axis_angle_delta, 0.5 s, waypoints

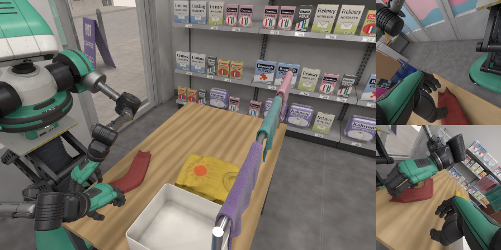R 585 -175 98, -1 17 -98, -9 98 17, 35, tips 15 22 124, 21 72 125, 4 72 125, -13 72 121, -27 75 110. L 433 -115 55, 2 6 -100, 51 86 6, 49, tips 15 -15 124, 21 -79 126, 4 -79 126, -13 -79 122, -28 -81 109. Base. Camera 1003 -428 666, -40 74 -55, 88 47 -2

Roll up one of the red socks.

right position: 0.0 0.0 0.0; gripper: 3.5; thumb: 0.0 0.0 0.0; index: 0.0 0.0 0.0; middle: 0.0 -0.1 0.0; ring: 0.0 -0.1 0.0; little: 0.0 0.0 0.0
left position: -0.2 -1.2 -0.6; rotation: 0.03 -0.10 -0.99 2.7; gripper: 5.0; thumb: 0.0 0.0 0.0; index: 0.0 0.0 0.0; middle: 0.0 -0.1 0.0; ring: 0.0 0.0 0.0; little: 0.0 -0.1 0.0
base: 0.0 0.0 0.0
